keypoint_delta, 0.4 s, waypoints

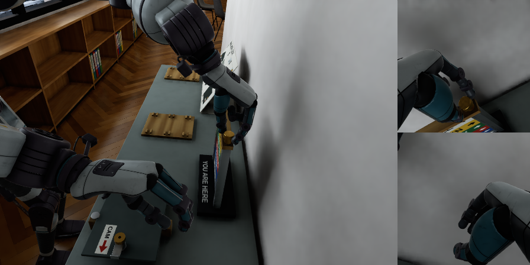R -20 388 273, 63 76 -17, 73 -65 -20, 29, tips 21 33 153, 30 83 154, 6 83 155. L 101 355 501, -1 100 0, -100 -1 3, 0, tips 2 -44 153, 41 -73 155, 9 -56 87. Base. Camera 663, 4 58 81, 100 -7 0

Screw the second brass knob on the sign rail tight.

R500500500503496499497502501t500500500i500500500 L500500500483499500516500499t518511500i483489500m500500499 B500500500
